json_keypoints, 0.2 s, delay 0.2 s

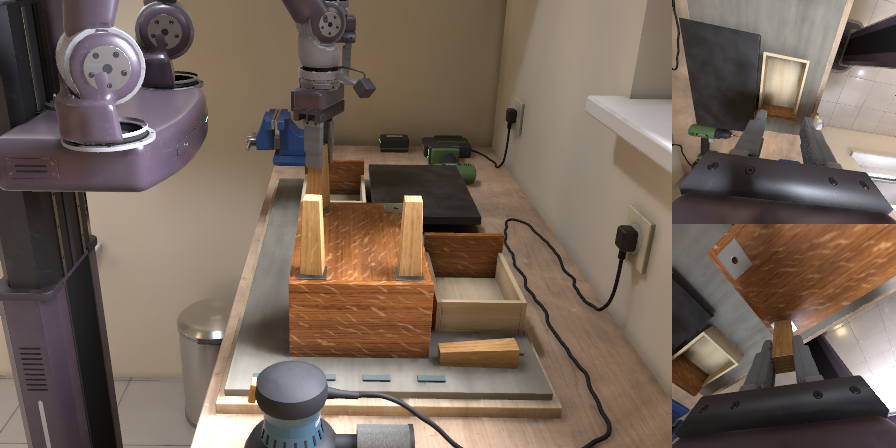R 358 -31 242, -1 0 -100, -41 -91 0, 27. L 375 258 322, 0 -1 -100, -100 1 0, 48. Base. Camera 391 -1136 589, 0 92 -39, 100 1 1
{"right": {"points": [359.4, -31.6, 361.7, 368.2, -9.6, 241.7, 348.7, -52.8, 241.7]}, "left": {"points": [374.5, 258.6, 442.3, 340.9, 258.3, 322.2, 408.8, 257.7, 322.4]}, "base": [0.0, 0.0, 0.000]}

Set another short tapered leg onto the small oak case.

{"right": {"points": [354.9, -33.6, 357.9, 365.5, -30.3, 238.0, 345.8, -34.8, 237.8]}, "left": {"points": [375.2, 258.7, 442.3, 341.6, 258.3, 322.2, 409.4, 257.8, 322.4]}, "base": [-0.1, 0.2, 0.000]}
